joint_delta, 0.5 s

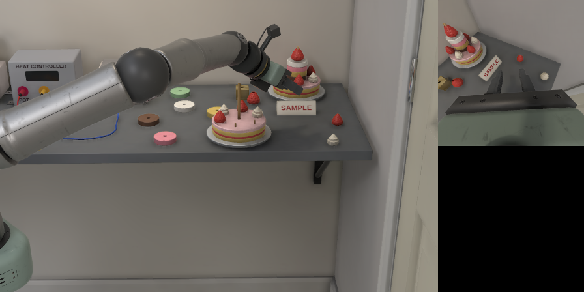R joints 39 66 67 70 76 -39 59, 853 -117 119, 79 -15 -59, -18 -98 1, 36. Torso joints 410. Camera -397 -1152 733, 63 65 -43, 72 -70 -1

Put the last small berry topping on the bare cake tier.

R398641465222462639412500
